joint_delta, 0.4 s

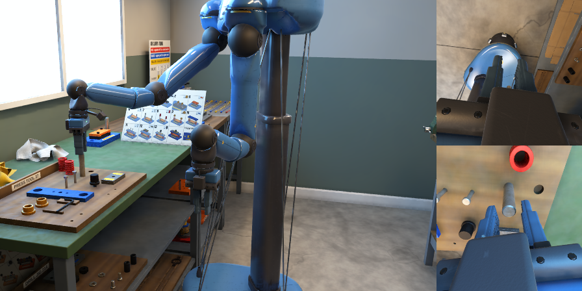R joints -24 48 55 0 -103 36, 641 30 970, 0 0 -100, -21 -98 0, 34. L joints 51 -7 120 0 -113 9, 269 450 878, 0 1 -100, 87 -50 0, 21. Torso joints 712. Base. Camera 516 1606 1376, -24 -94 -24, -97 24 2

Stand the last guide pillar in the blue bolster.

R500496474500531500500 B500500500
